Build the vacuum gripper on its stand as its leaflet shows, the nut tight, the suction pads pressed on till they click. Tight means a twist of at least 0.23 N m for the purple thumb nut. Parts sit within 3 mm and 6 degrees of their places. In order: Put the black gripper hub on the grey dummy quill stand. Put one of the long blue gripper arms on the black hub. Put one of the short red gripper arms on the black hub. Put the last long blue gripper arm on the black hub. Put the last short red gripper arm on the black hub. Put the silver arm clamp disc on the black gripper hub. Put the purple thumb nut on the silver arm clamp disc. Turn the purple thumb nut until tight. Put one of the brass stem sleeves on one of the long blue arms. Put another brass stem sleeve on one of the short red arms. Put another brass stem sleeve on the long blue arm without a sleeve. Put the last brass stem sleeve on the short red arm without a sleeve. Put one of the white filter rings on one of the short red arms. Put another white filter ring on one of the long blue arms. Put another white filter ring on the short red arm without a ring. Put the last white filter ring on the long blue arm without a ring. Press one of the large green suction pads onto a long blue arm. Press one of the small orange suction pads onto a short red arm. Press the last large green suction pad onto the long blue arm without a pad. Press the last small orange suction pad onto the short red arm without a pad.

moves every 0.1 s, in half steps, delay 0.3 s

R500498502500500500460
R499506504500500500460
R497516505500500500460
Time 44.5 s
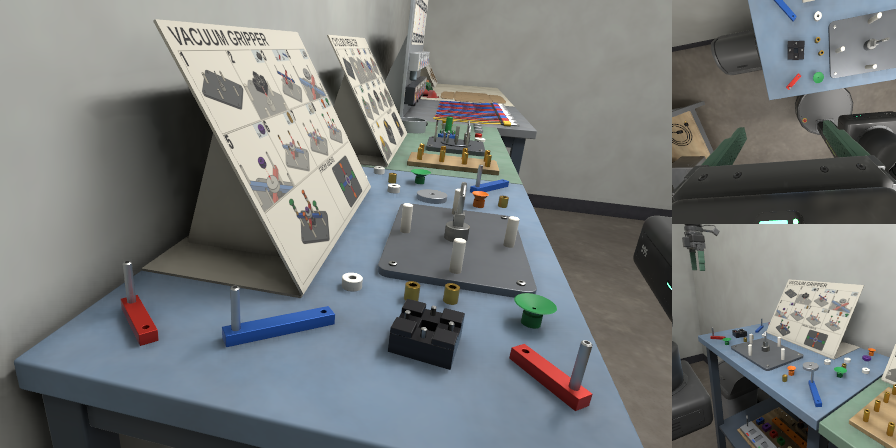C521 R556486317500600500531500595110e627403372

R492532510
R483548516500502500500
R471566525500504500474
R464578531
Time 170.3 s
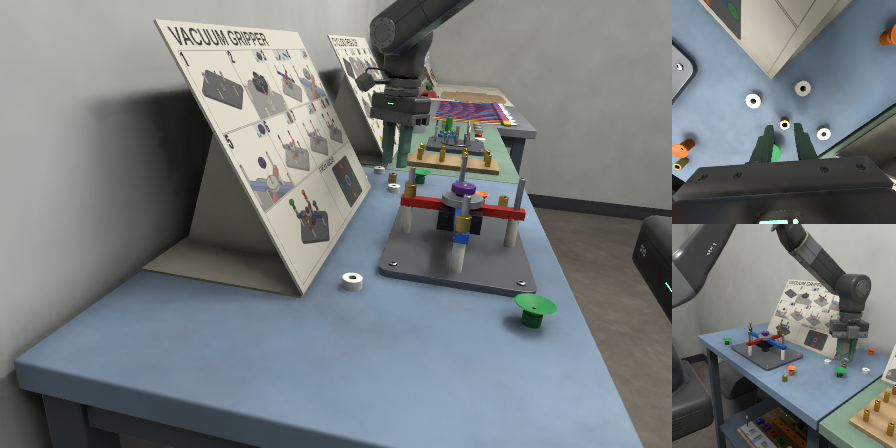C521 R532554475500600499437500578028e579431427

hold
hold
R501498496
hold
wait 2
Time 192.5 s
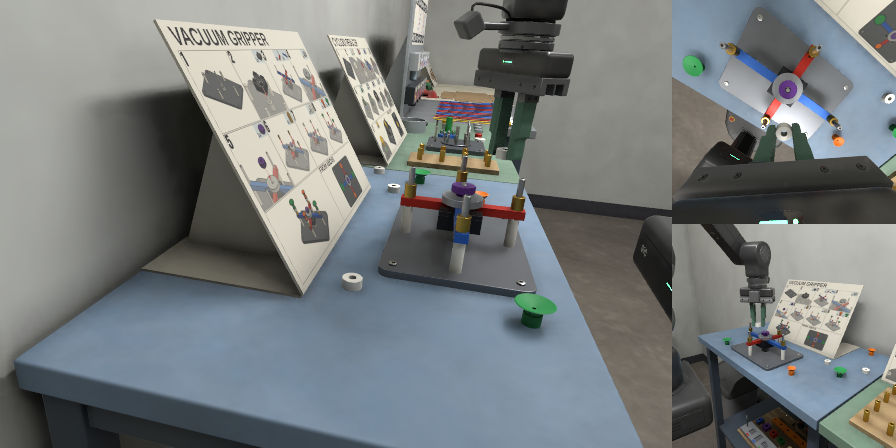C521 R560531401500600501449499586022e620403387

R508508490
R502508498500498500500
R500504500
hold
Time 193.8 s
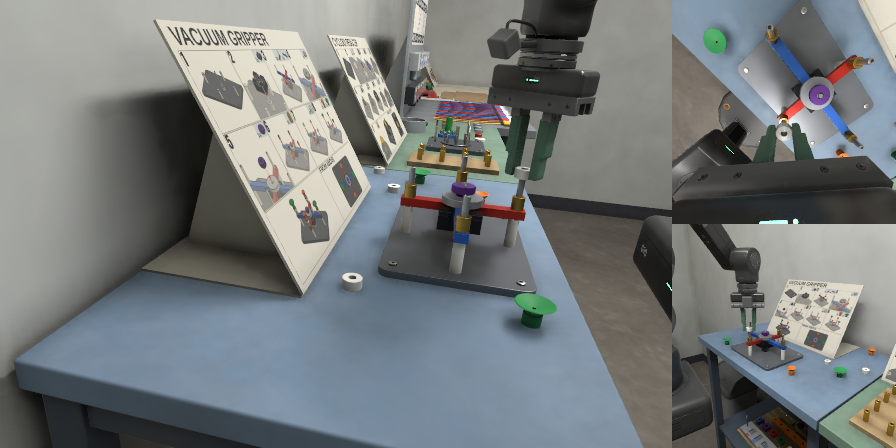C521 R563535396500600500435500576022e618404386

R502518500
R502512500
hold
hold
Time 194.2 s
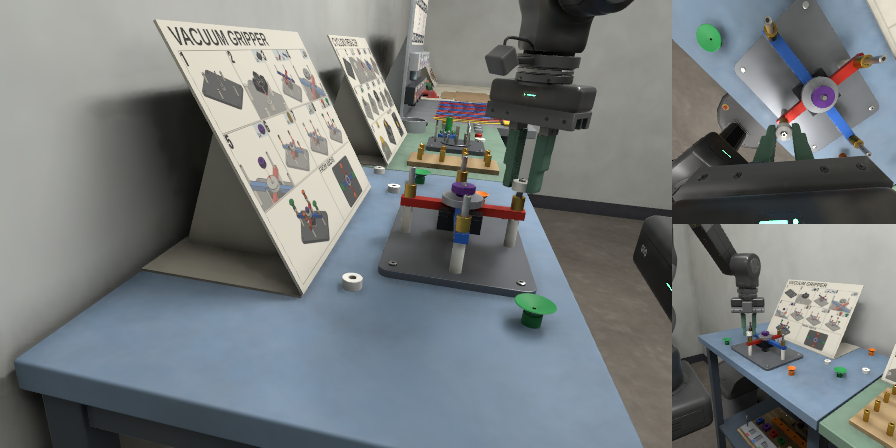C521 R563540396500600500435500576022e613405385

hold
R500500500500500500515
R500500500500500500513
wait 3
R502500502
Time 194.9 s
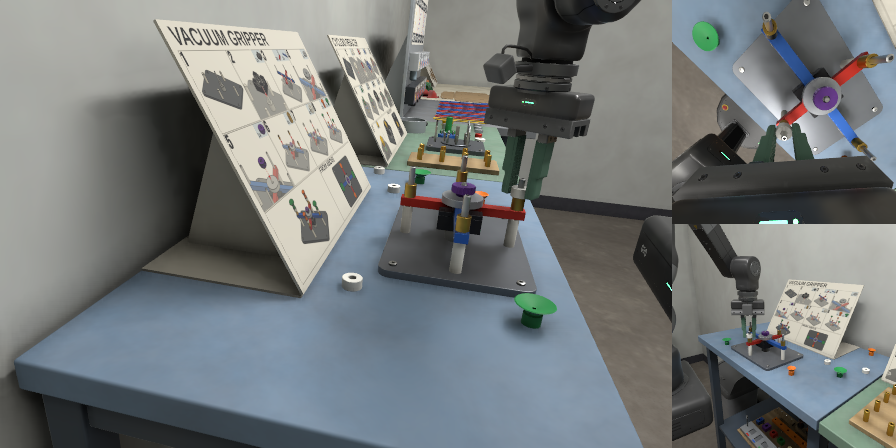C521 R563541396500600500435500576022e612405385

R502494502
R502482500
R500462502
R499440506
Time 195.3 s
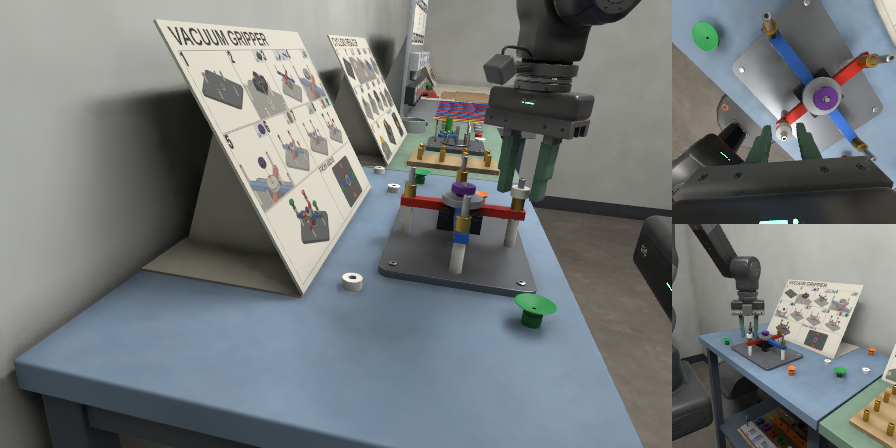C521 R563541396500600500435500576035e612405385

R490438529500496500500
R477456564500492500500
R465480592500490500500
R459500601500490500500
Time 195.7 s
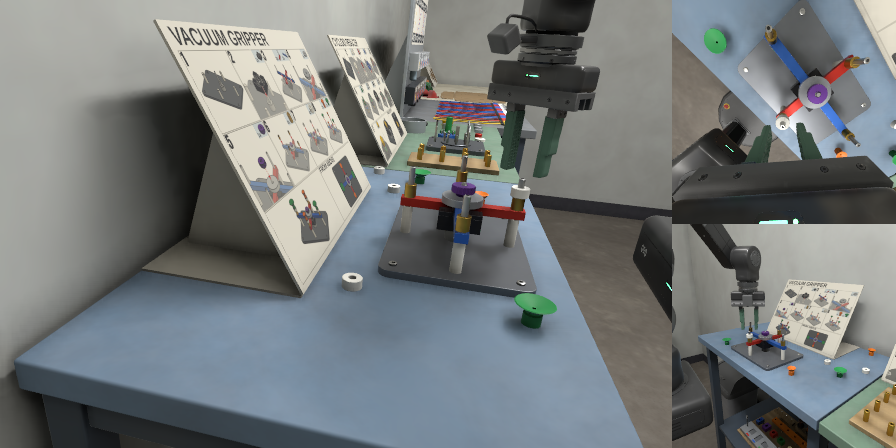C521 R562530399500600500434500575035e623403387

R459512603502488500500
R461518603502488500500
R463522602502488500500
R461524601502490500500
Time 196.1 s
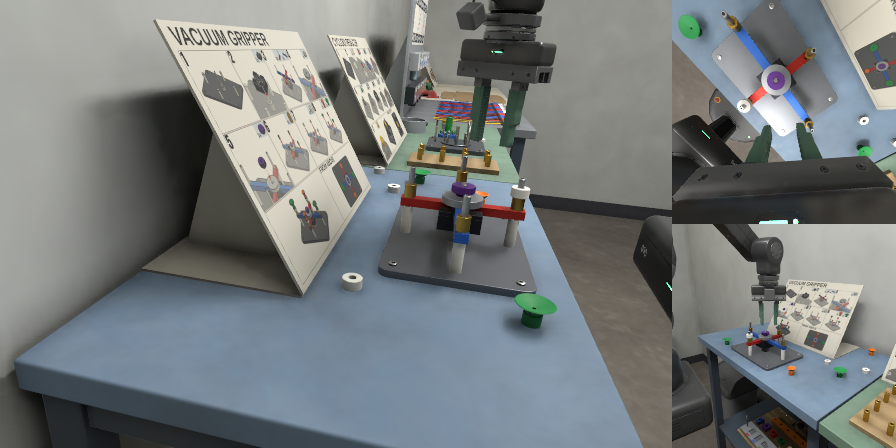C521 R555528416500600499430500571035e618404391

R461526601502490500500
R463528600500488502500
R463530600500488502500
R462532598502490500500
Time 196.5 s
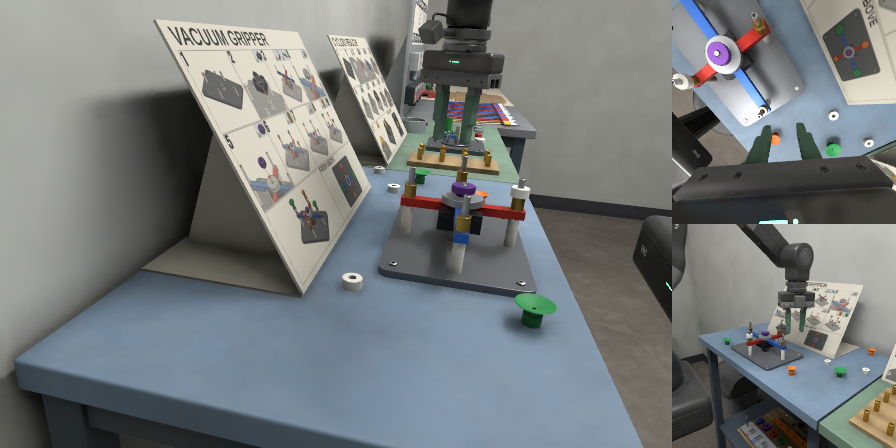C521 R546534441500600500423501564035e601411403

R462532598502490500500
R464534598502488502500
R466534596502488502500
R467534589500490500500
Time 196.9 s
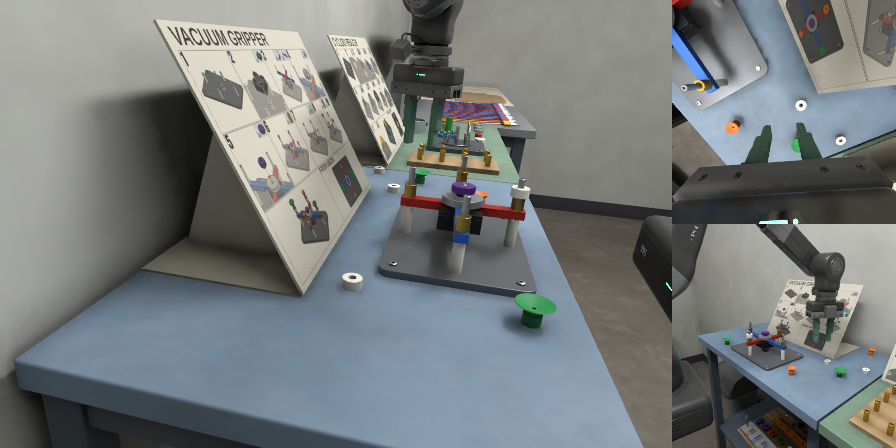C521 R537540462500600500418501558035e589419417

R469534581500492500500
R473532572502492502500
R480530556502494502500
R486526540500496502500
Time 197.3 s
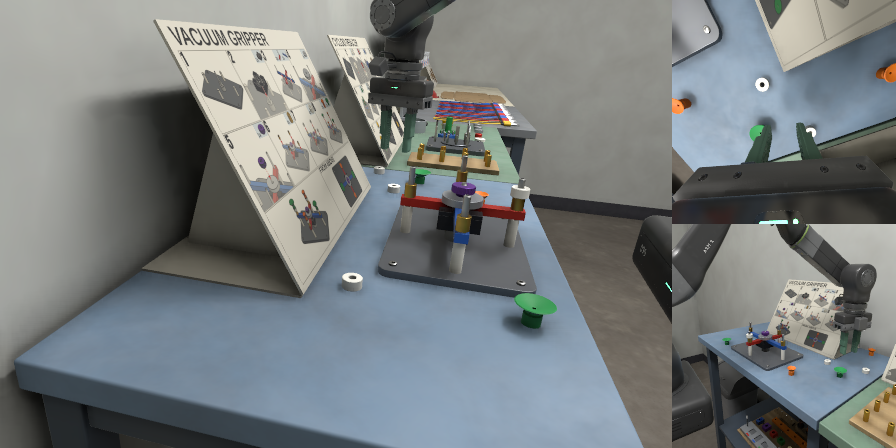C521 R530548482501600499414501551035e580431430

R491524525
R496518511502498500500
R498510502
hold
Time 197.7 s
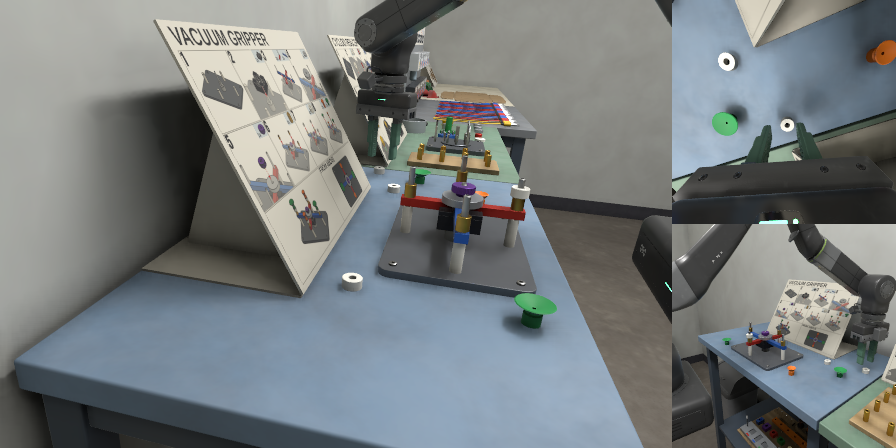C521 R527553491500600499412500548035e576437435

hold
hold
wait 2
R501498496
hold
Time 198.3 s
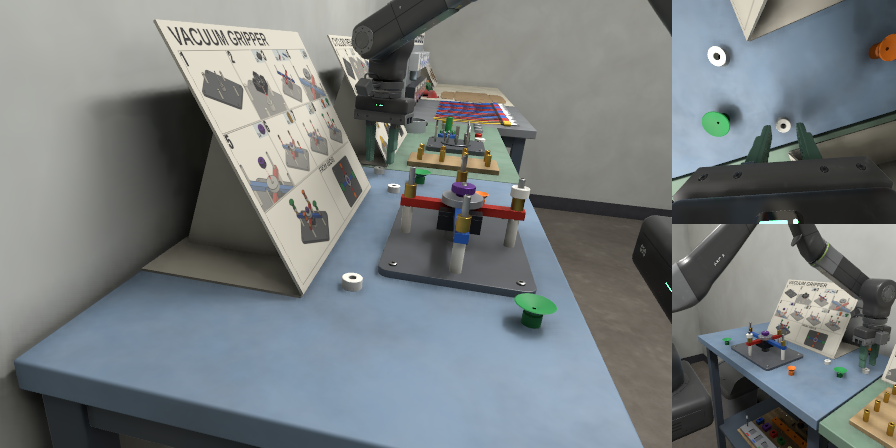C521 R526556492500600500412500548035e575440437

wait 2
R502504500
R502510500
R502518500
R502520498
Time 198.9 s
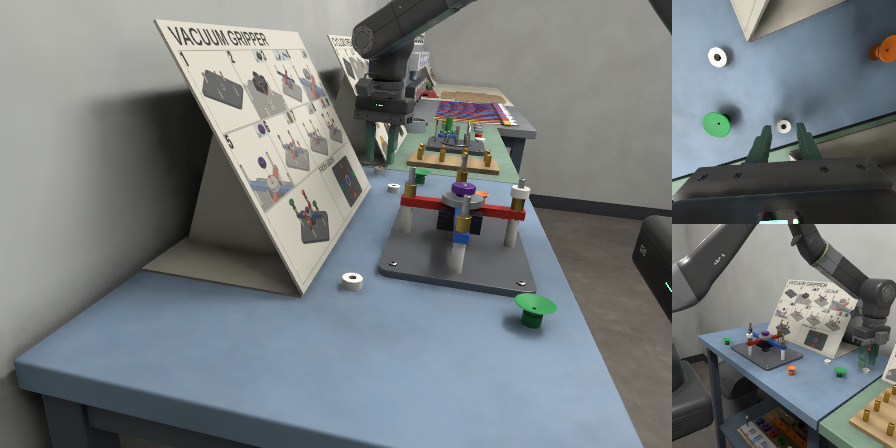C521 R526556491500600500412500548035e575440437

R502516498
R502510498
hold
hold
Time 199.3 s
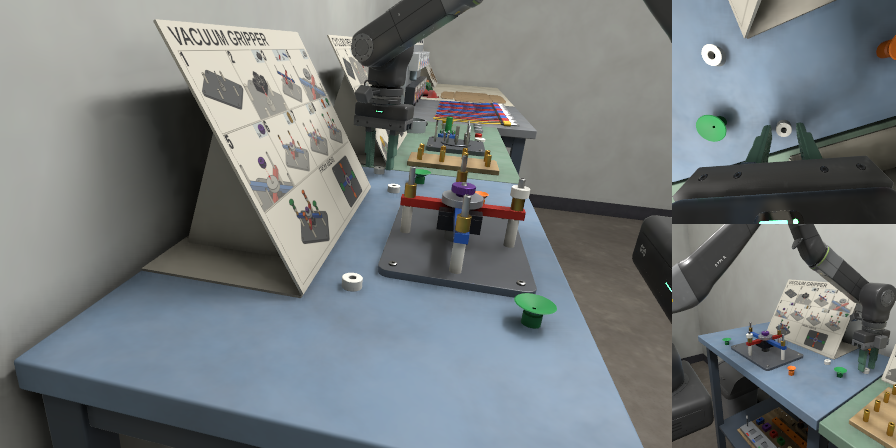C521 R526560492500600500412500548035e573442438

hold
R502498500500500502479
hold
hold
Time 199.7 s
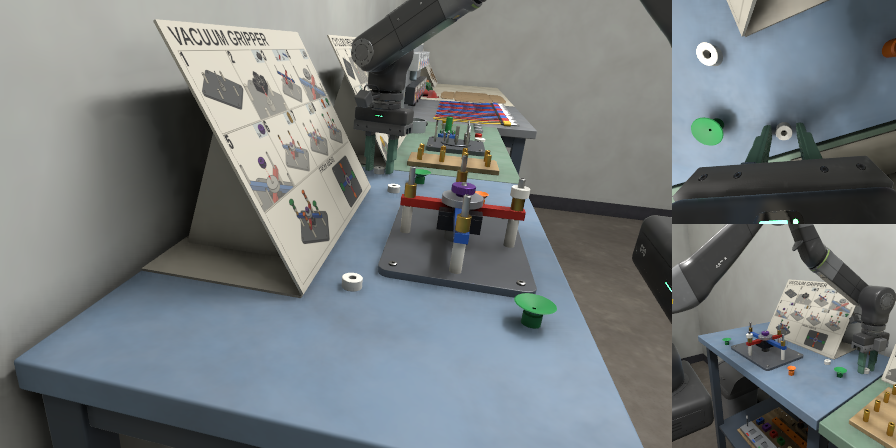C521 R526561492500600500412500548035e573442438

hold
hold
hold
R502492498
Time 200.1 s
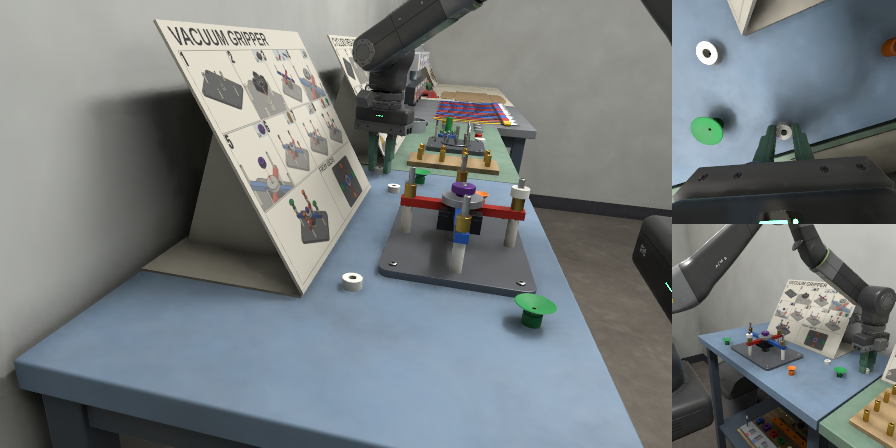C521 R527561492500600500412499548022e574442438

R501482496
R507466484500504500500
R516452462500506500500
R525446437500510500500
R531446417500512498500
R534448406500514498500
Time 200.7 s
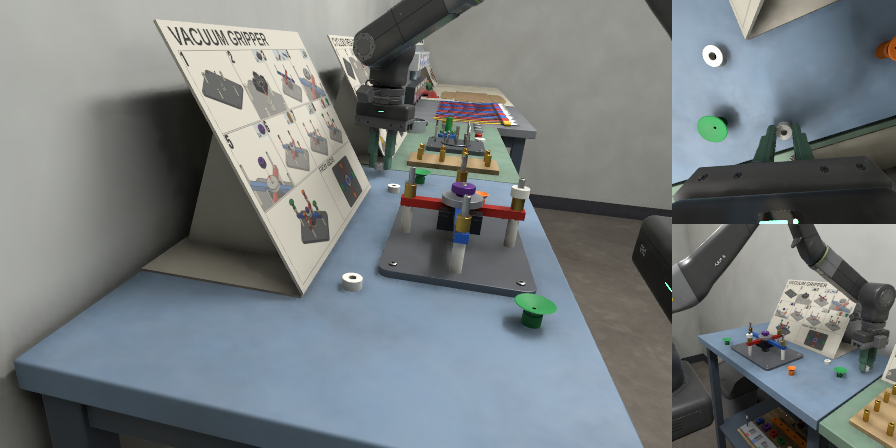C521 R527557491500600500413499549022e575440436

R538450403498516500500
R540454403498516500500
R539458401500514500500
R538460402500514498500
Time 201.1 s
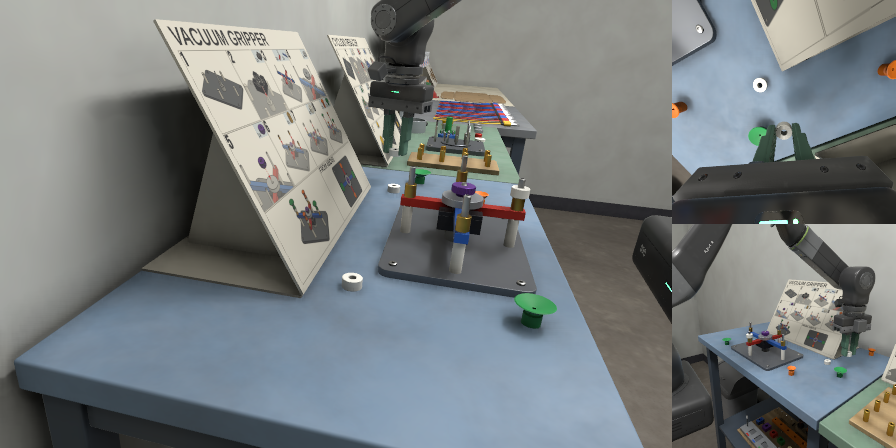C521 R533546475500600501417500556022e583427425

R538462402498516498500
R536466406498516500500
R536470412498514500500
R532476421500512500500
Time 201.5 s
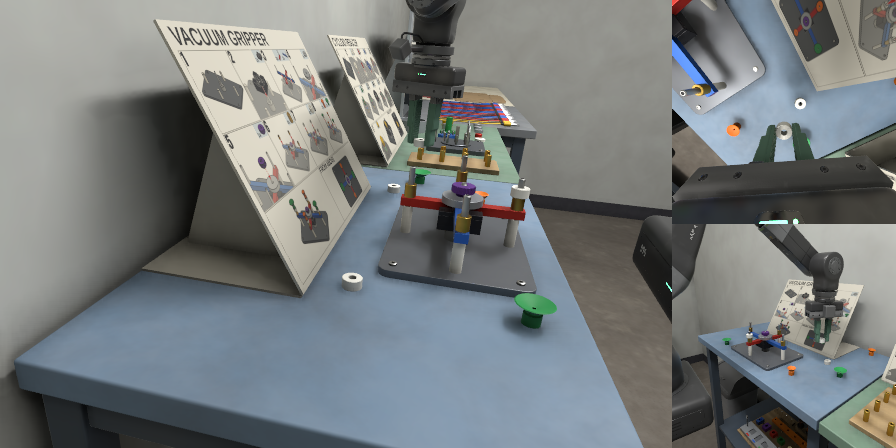C521 R542536452500600501425499566022e597413408

R526482433500510500500
R521492446498508500500
R517502457498506498500
R512508473500504498500
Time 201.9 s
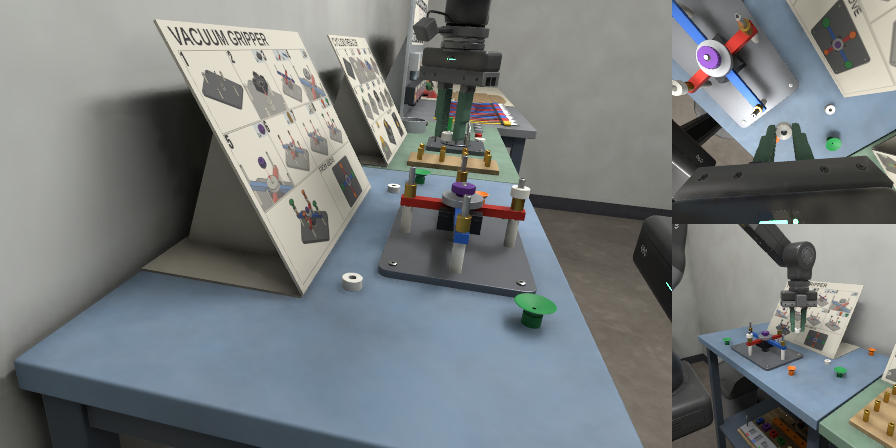C521 R549530434499600501432499573022e607407398

R506510489500502500500
R502510498
hold
hold
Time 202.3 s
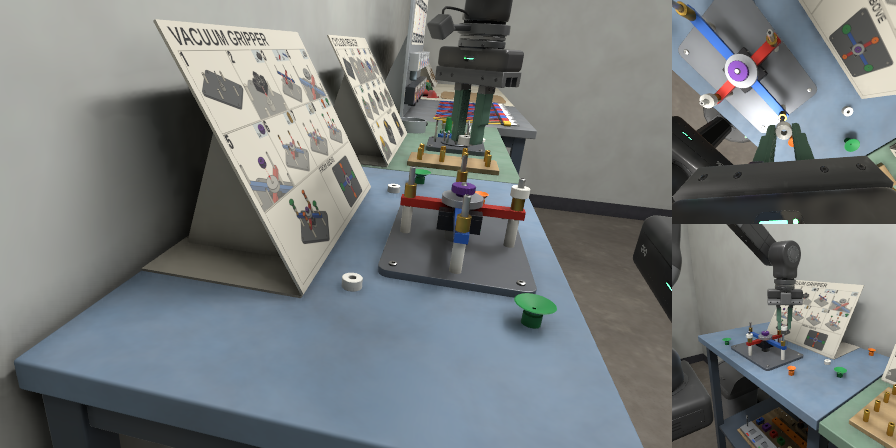C521 R551531426500600500435500576022e609406396

R502498500
hold
hold
hold
hold
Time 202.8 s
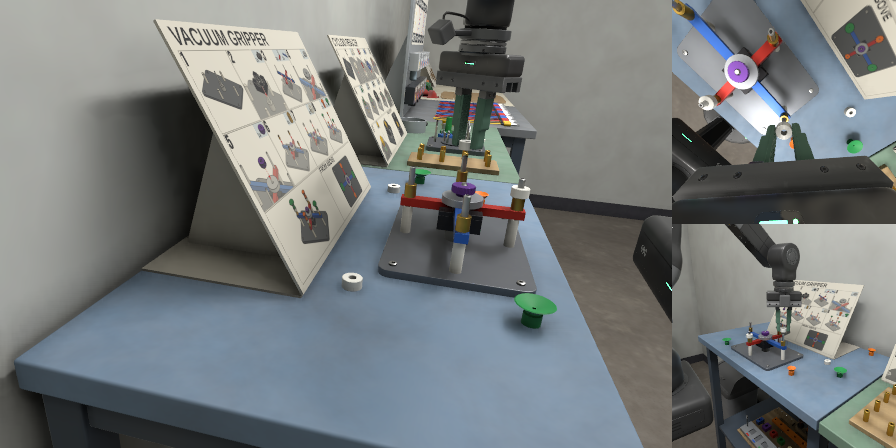C521 R552532426500600500435500576022e609407396

hold
R502506502
R502512502
R502514500
R502512500
R502514500
R502518500
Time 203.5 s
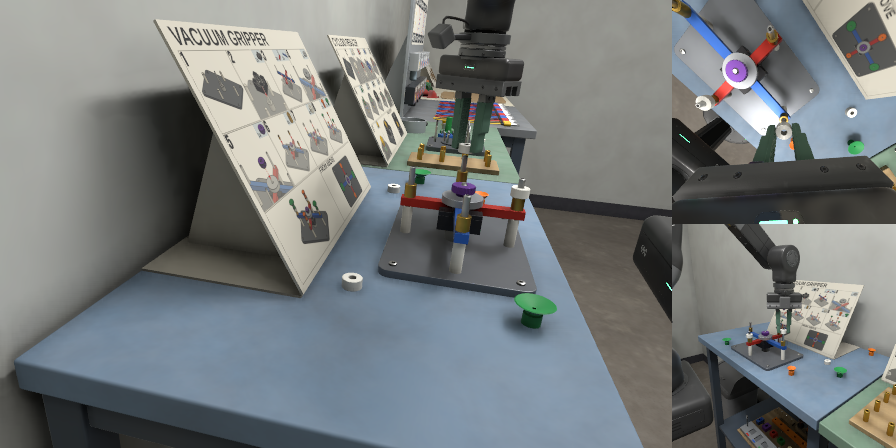C521 R552534426500600500435500576022e607407397

R502522500
R500522500
R500518500
R500512500
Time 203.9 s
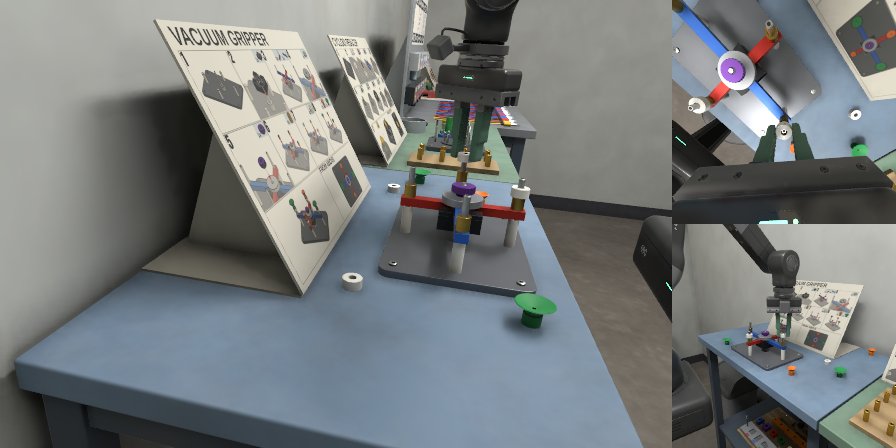C521 R552538426500600500435500576022e604408397

hold
hold
R502502500500500500515
R502502500500500500513
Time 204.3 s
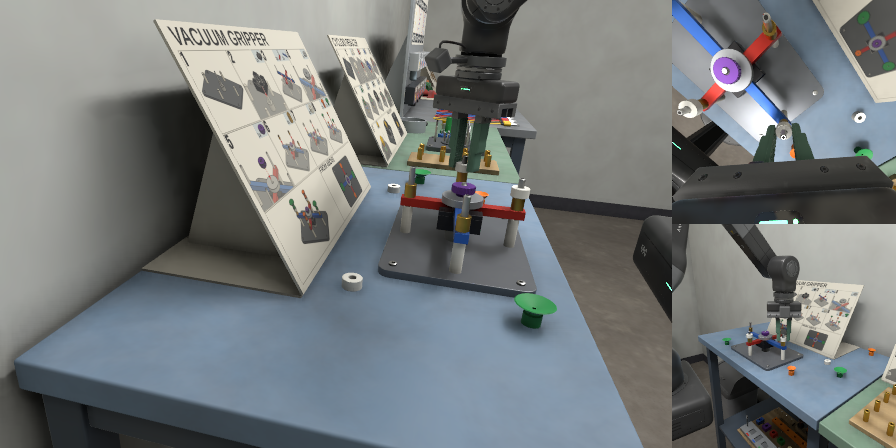C521 R552541426500600500435500576022e602409398

hold
hold
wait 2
R502496500
R502488500
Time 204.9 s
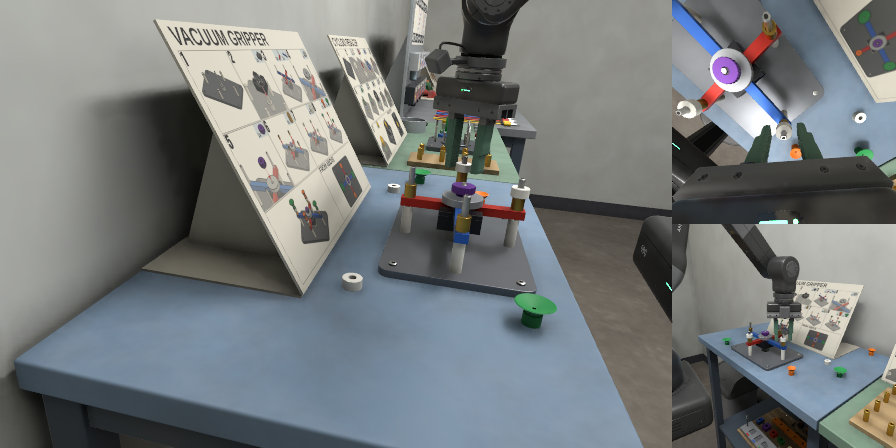C521 R552541426500600500435500576035e601410398

R500474500
R499452504
R493442514
R475470543500502500500
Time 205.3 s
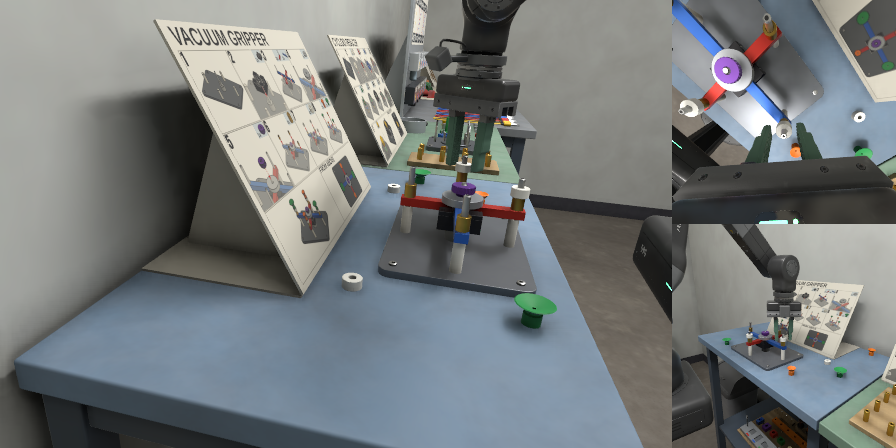C521 R552539426500600500435500576035e604409397

R456510571
R447538584
R449548583500502500500
R453554576
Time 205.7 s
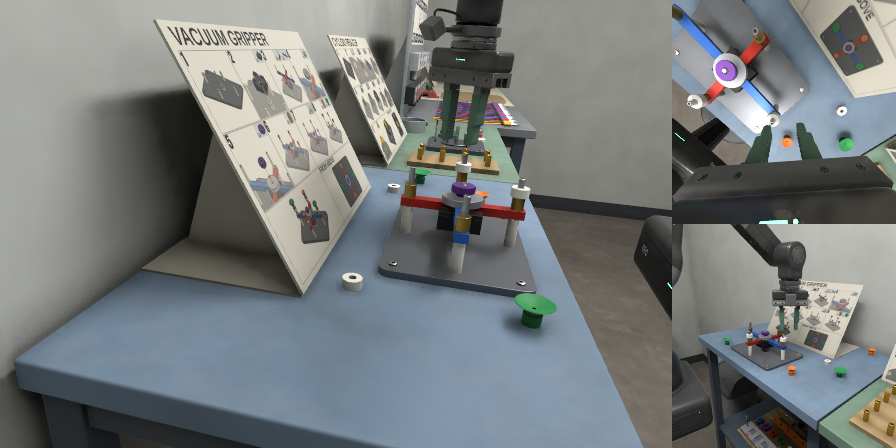C521 R548532432500600500436500576035e607408398

R458554571
R464552559502502502500
R470548550
R479542533
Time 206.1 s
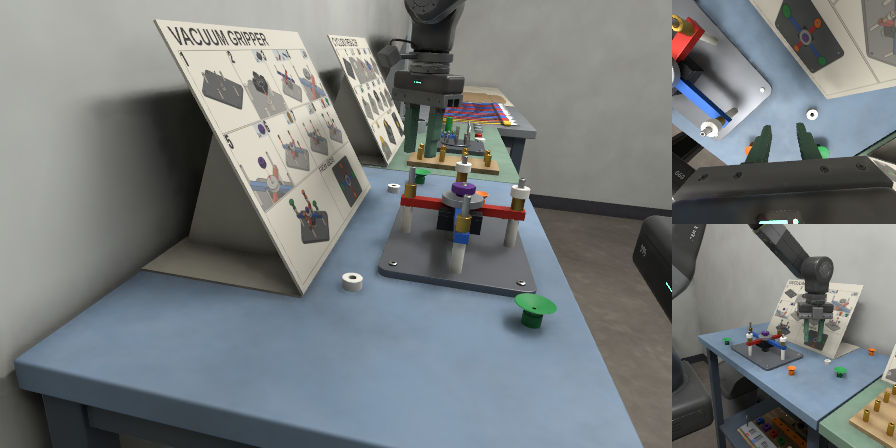C521 R536544451500600499436501577035e587419412

R486534521500502500500
R494524510
R498516502
R502508500
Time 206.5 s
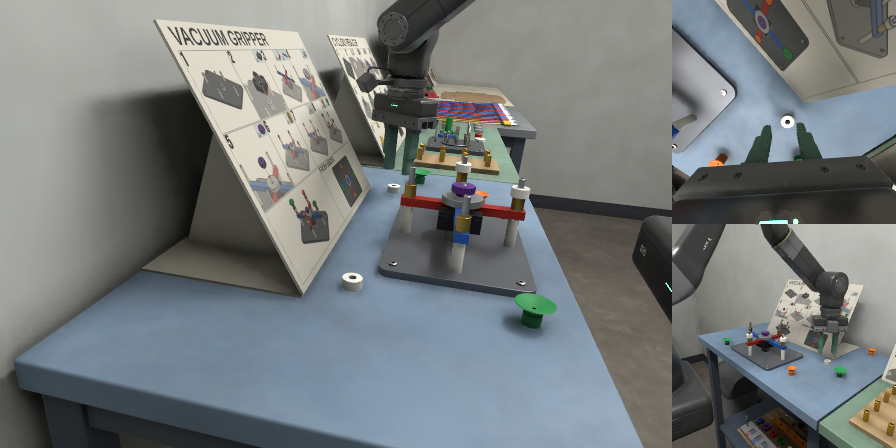C521 R531552459500600500437500578035e581425418

hold
hold
hold
R502504498
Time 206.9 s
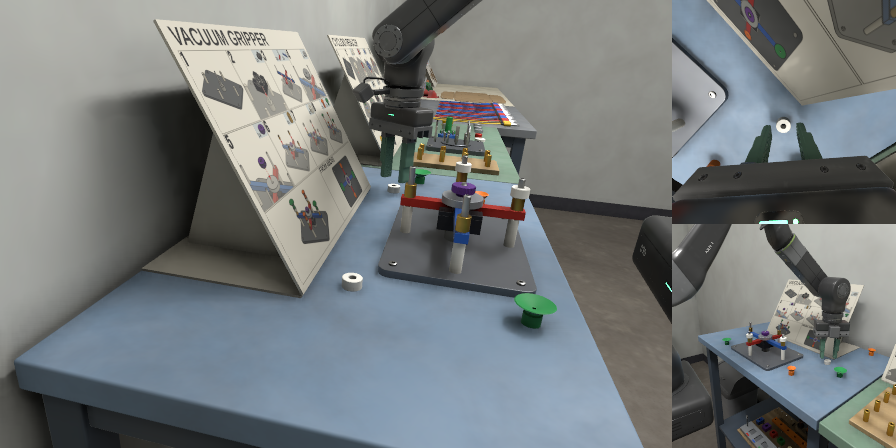C521 R531556460500600500438500578035e578428419

R502512498
R502518498
R502520498
R502516500
R502510500
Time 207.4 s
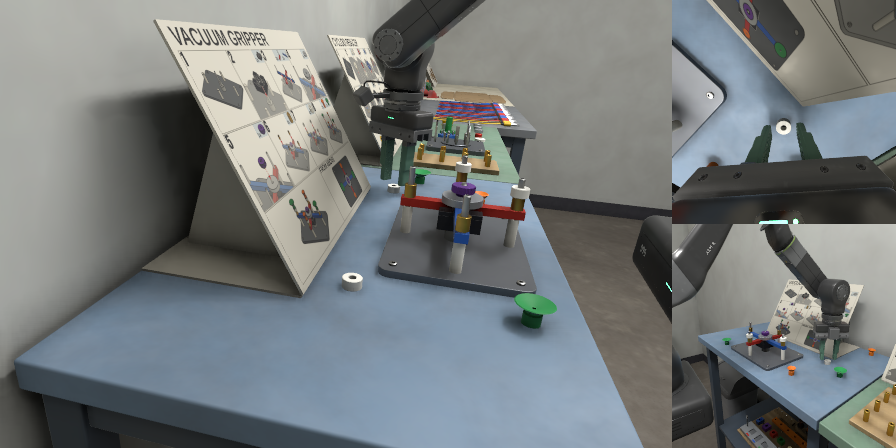C521 R531558460500600500438500578035e577429420

R502504500
hold
hold
hold
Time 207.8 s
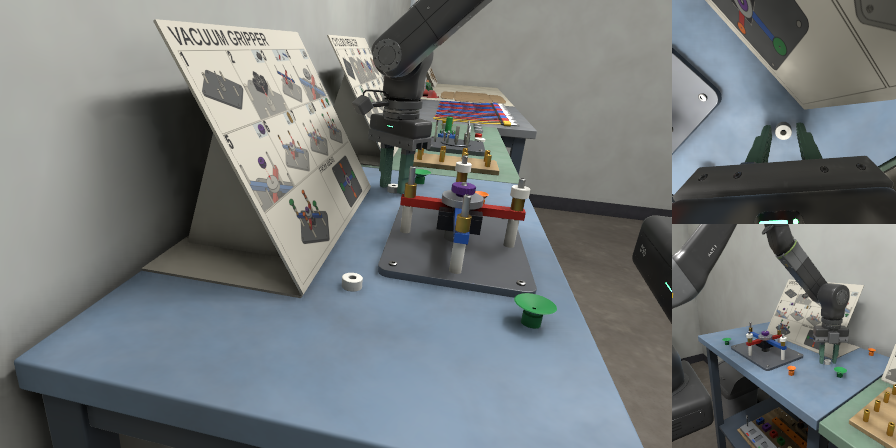C521 R531561460500600500438500578035e575431421

R502498498500498500479
hold
hold
hold
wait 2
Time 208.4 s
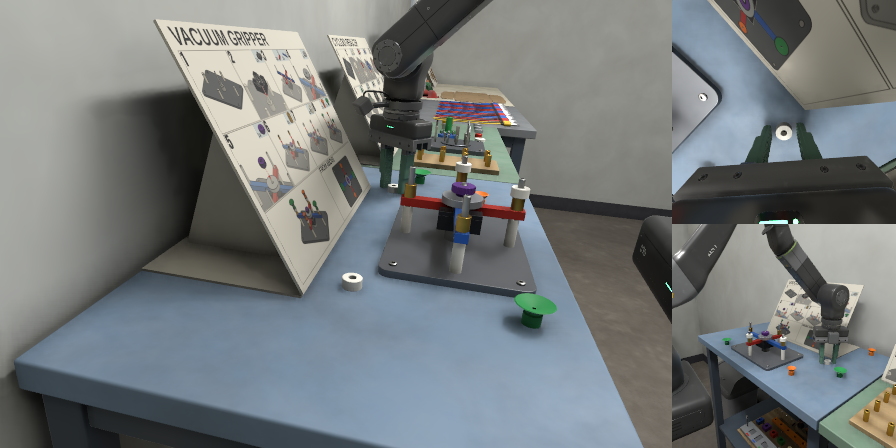C521 R531561460500600500437500578033e575431421

R500492500
R502482500
R501468485
R500452465
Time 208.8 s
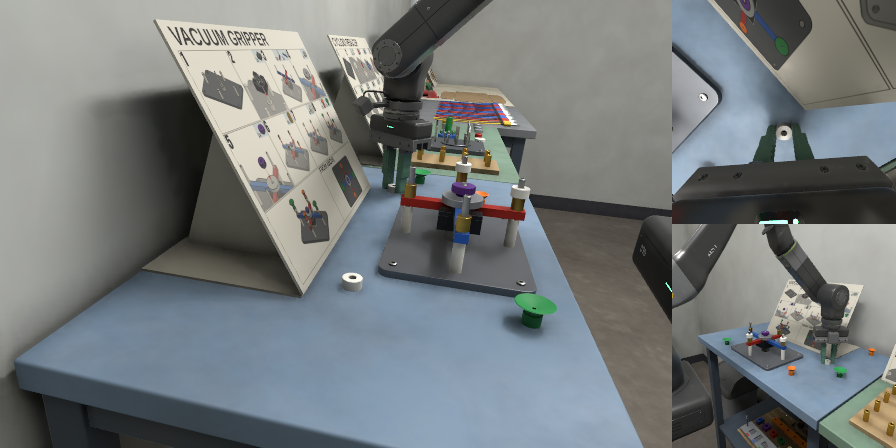C521 R531560460500600500437500578022e575431420

R499442441
R499438420
R500442408
R499444404
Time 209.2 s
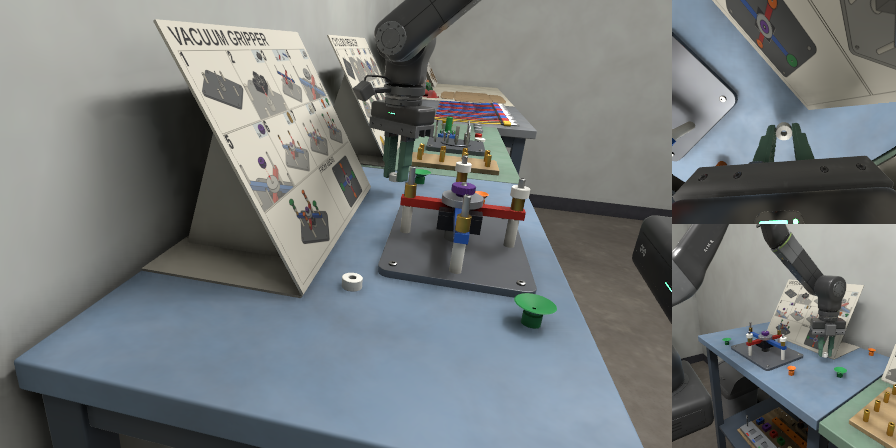C521 R530551453500600500437500578022e580425414

R499448402
R499452402
R500458406
R499464412
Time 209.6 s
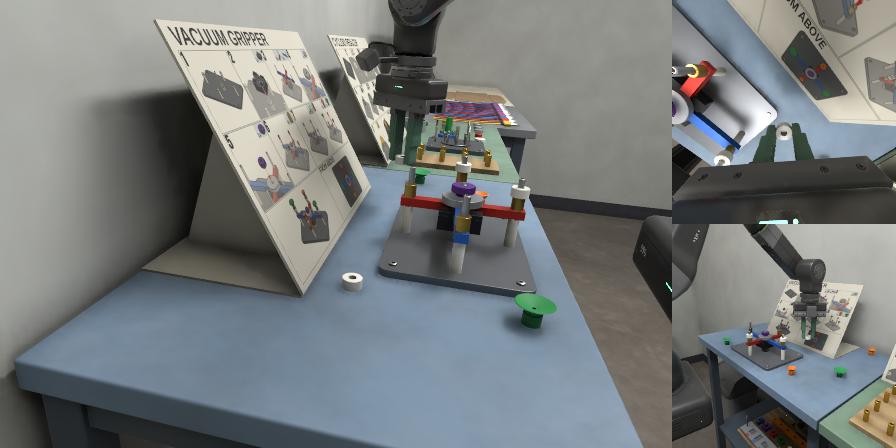C521 R530539433500600500437500578022e589416402

R499470422
R499478433
R500488445
R501500457
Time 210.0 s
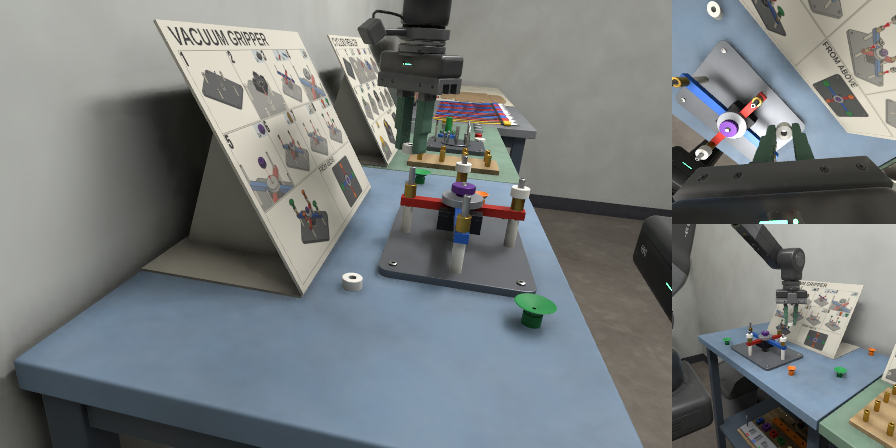C521 R529532414500600500437500578022e595412392

R502508473
R501510487
R502508498
hold
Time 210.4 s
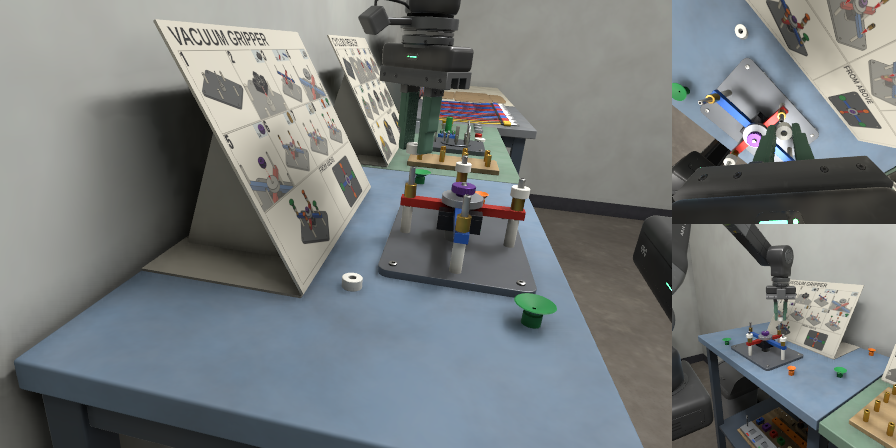C521 R529531405500600500437500578022e596411389

hold
hold
hold
R500504500500500502500
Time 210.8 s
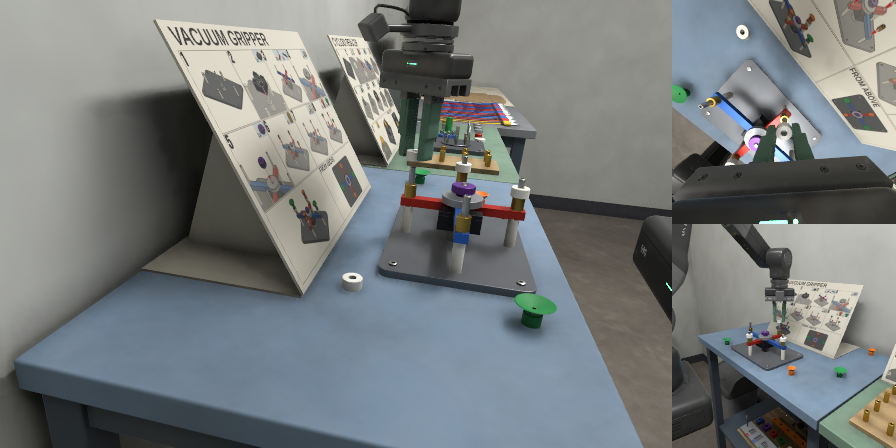C521 R529532405500600500437500578022e596412388

R500510500
R500514500
R502512500
R502514500
R502516500
R502520500
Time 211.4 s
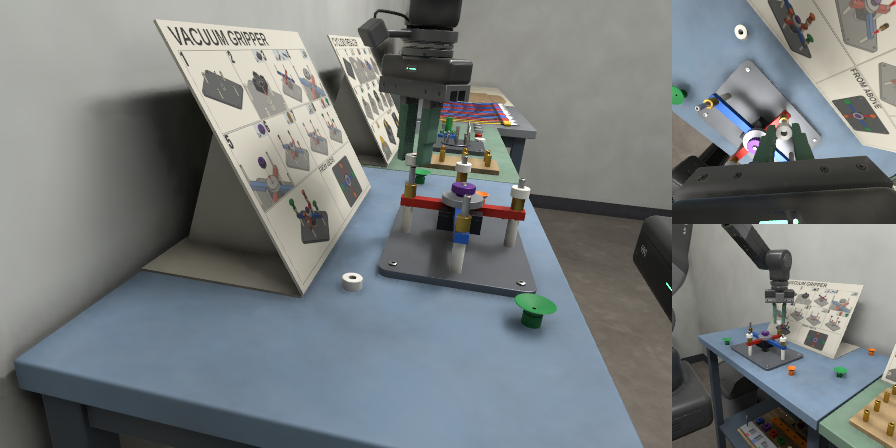C521 R528535404500600500437500578022e594412388

R502522500
R502518500
R502512500
hold
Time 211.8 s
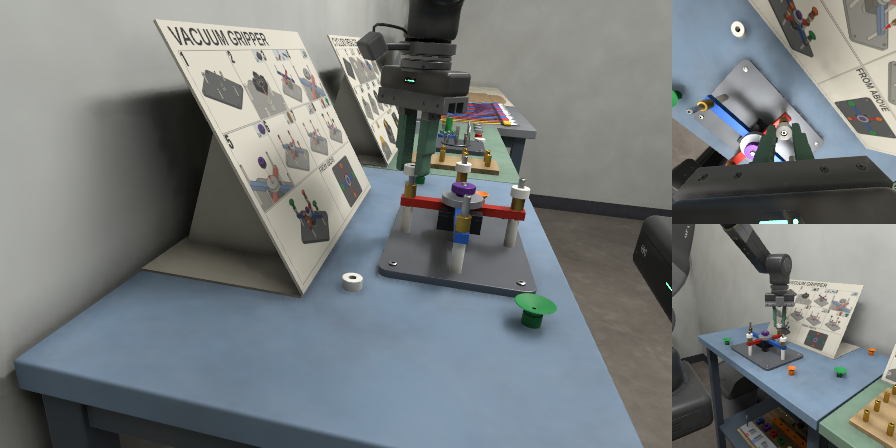C521 R528539404500600500437500578022e591414388

hold
R502500502500500500515
R502500502500500500513
hold
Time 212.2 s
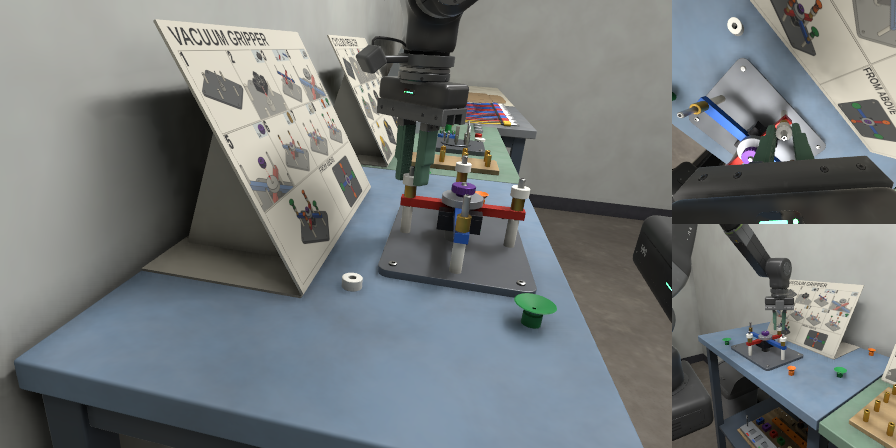C521 R528541404500600500437500578022e590415388

R502500500
hold
hold
hold
R502488500
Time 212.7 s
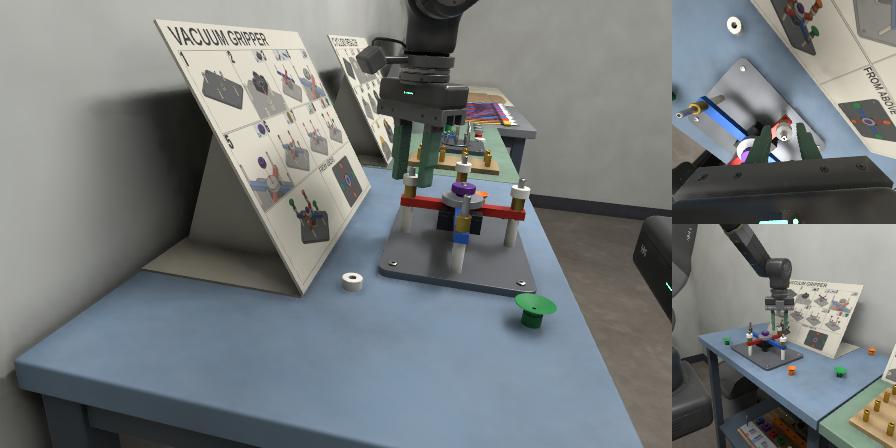C521 R528541404500600500437500578035e590415388

R502472500
R499452494500502500500
R494444483
R477472454500504500500
R463514426500508500500
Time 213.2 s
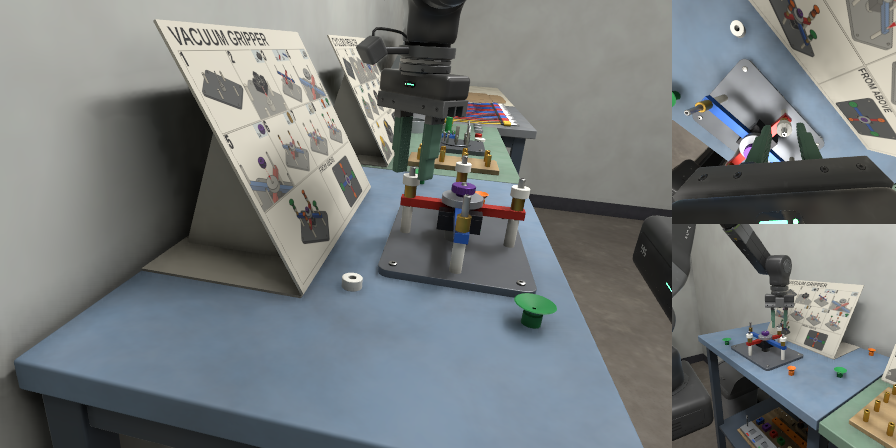C521 R528536404500600500437500578035e593413388

R454544412500510500500
R456552413500508500500
R459554419500508500500
R463554424498508500500
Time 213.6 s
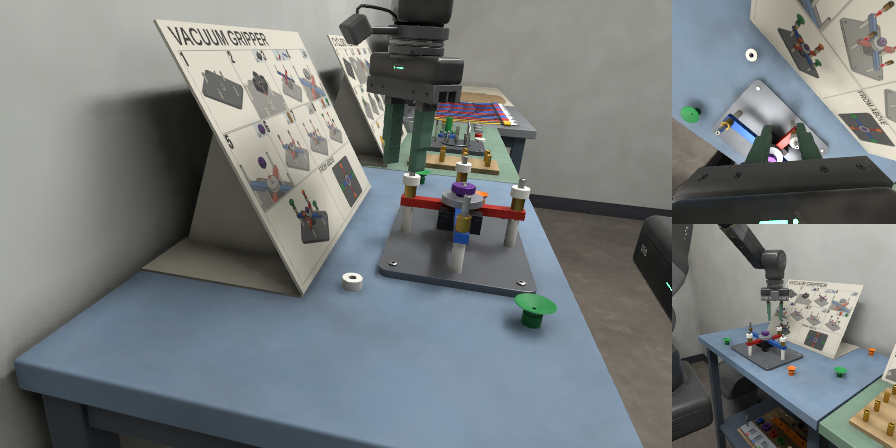C521 R521536391500600500441500581035e589415382

R467550434498506502500
R471542445498504502500
R478534458500504500500
R485528469500504500500
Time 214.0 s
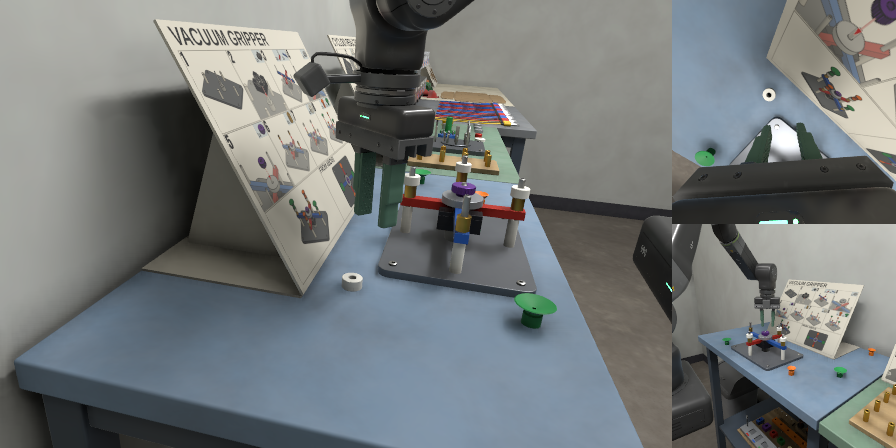C521 R512548374500600501446500584035e578424373

R492522483
R499514494
R502506500
hold
